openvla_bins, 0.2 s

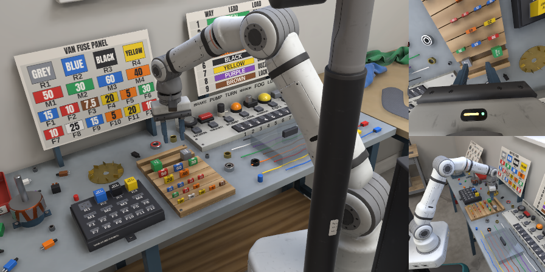R -93 4 1212, 5 87 49, -96 17 -20, 40. Camera 725, -5 -86 -50

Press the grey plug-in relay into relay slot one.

142 135 147 128 104 115 92
